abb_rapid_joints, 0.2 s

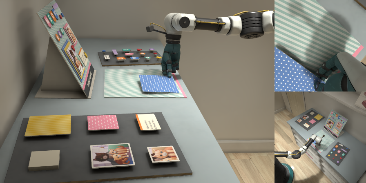R joints 24 68 60 72 -91 98, 399 -666 25, 47 58 -66, -36 -56 -75, 0, tips 15 40 124, 23 55 126, 7 54 126, -10 43 56, -22 42 51. Torso joints 273. Base. Camera 1420 163 506, -66 -65 -39, -71 70 4
MoveAbsJ [24.5,67.7,59.6,72.0,-90.9,98.4], vmax, fine, tool0;
g_MoveTo 0.0;
Set_thumb [14.9,40.2,123.8];
Set_index [23.2,54.8,126.0];
Set_middle [6.8,53.9,126.4];
Set_ring [-10.2,43.0,55.6];
Set_little [-21.8,41.6,50.5];
Set_torso [273.2];
Set_base [0.0,0.0,0.0];

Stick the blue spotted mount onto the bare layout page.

MoveAbsJ [23.7,67.5,61.9,69.8,-91.1,100.2], vmax, fine, tool0;
Set_thumb [15.9,53.2,118.8];
Set_index [22.2,46.8,122.0];
Set_middle [5.8,46.9,122.4];
Set_ring [-10.6,42.4,55.9];
Set_little [-21.4,41.6,50.6];
Set_base [0.2,-0.1,0.0];
